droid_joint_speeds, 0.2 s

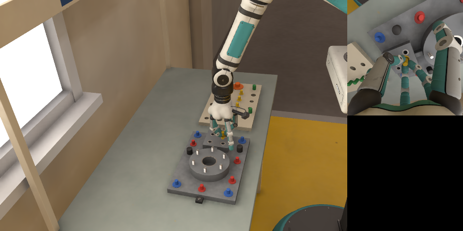R joints -7 46 112 -1 22 3, 528 58 96, 0 -1 -100, 99 10 0, 8, tips 0 -12 146, 89 -29 145, 7 10 146, -7 9 146, -89 -29 145. Torso joints 874. Base. Camera 438 1168 942, 20 -80 -56, -98 -19 -8

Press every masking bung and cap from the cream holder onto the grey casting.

[-0.01, 0.03, -0.01, 0.05, -0.02, -0.04, 1.00, 0.000, 0.000, 0.000, 0.000, 0.000, 0.000, 0.000, 0.000, 0.000, 0.000, 0.000, 0.000, 0.000, 0.000, 0.000, 0.000, 0.000, 0.000, 0.00]
